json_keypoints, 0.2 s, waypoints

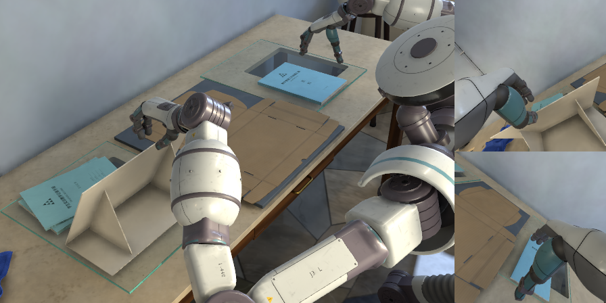R 646 -505 231, 0 0 -100, 100 0 0, 119, tips 21 -14 152, 30 130 154, 6 130 155. L 723 314 332, 44 -3 -90, -89 6 -44, 27, tips 22 -35 153, 30 -82 154, 6 -83 154. Base. Camera -88 1137 1102, 47 -66 -59, -83 -55 -4
{"right": {"points": [646.2, -504.7, 351.0, 576.7, -504.8, 230.9, 715.7, -504.7, 231.0], "thumb": [21.3, -13.5, 151.9], "index": [30.0, 129.5, 153.6], "middle": [5.7, 130.2, 154.5]}, "left": {"points": [670.2, 317.7, 439.4, 702.2, 315.8, 321.3, 744.5, 313.1, 342.3], "thumb": [21.7, -34.9, 153.1], "index": [29.7, -82.0, 154.2], "middle": [6.0, -83.2, 154.0]}, "base": [0.0, 0.0, 0.000]}

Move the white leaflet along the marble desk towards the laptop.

{"right": {"points": [646.3, -504.8, 350.7, 576.8, -504.8, 230.7, 715.8, -504.7, 230.7]}, "left": {"points": [688.6, 317.8, 414.5, 720.4, 315.9, 296.9, 758.8, 313.4, 315.0], "thumb": [21.5, -37.5, 152.7], "index": [29.6, -80.1, 154.3], "middle": [6.0, -82.4, 154.5]}}
